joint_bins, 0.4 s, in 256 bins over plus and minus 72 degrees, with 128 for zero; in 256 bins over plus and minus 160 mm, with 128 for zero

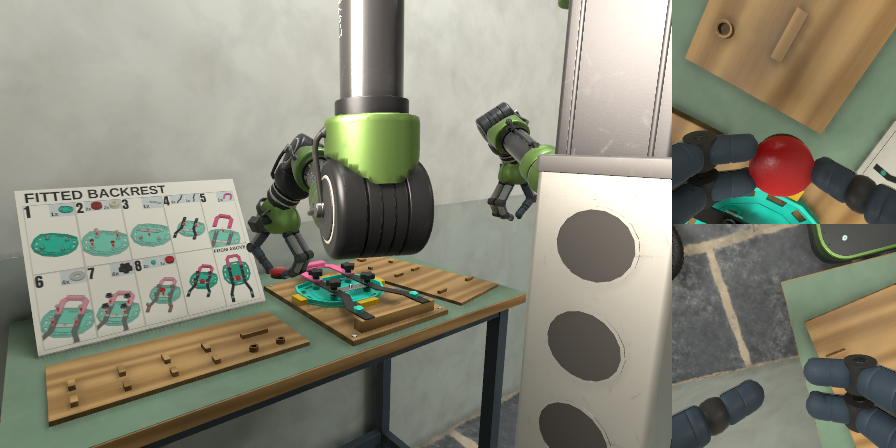R joints 29 -15 128 -37 -95 -120, 307 -425 168, 0 -1 -100, 15 99 -1, 23, tips 0 -20 129, 12 20 131, -12 20 131. L joints -21 -11 113 -29 -74 -133, 432 145 97, 0 1 -100, 91 42 0, 30, tips 0 24 128, 12 -24 130, -12 -23 130. Torso joints 741. Base. Camera -286 511 355, 81 -56 -19, -57 -82 0

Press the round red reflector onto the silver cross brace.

128 128 128 128 128 128 47 128 128 128 128 128 128 128 128 128 102 144 112 119 116 149 31 128 128 128 128 128 128 128 128 128 128 128 128 128
